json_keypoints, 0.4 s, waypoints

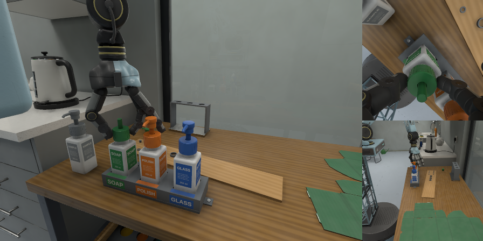R 494 111 163, 1 0 -100, 71 -70 0, 40, tips 0 -33 176, 30 95 176, 0 30 178, -30 102 174. Base. Camera 130 -193 339, 89 33 -32, 35 -94 0
{"arm": {"points": [493.4, 111.0, 283.0, 472.9, 132.4, 162.9, 515.5, 90.3, 163.1], "thumb": [0.0, -33.4, 175.7], "index": [30.3, 94.7, 176.1], "middle": [0.0, 29.8, 178.0], "ring": [-30.3, 102.4, 173.6]}, "base": [0.0, 0.0, 0.000]}

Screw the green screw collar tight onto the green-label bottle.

{"arm": {"points": [495.0, 110.3, 282.8, 462.5, 127.0, 162.7, 529.0, 94.6, 163.0], "thumb": [0.0, -41.2, 175.8], "index": [30.3, 109.0, 168.4], "middle": [0.0, 36.9, 177.6], "ring": [-30.3, 113.7, 166.4]}, "base": [0.2, 0.0, 0.000]}
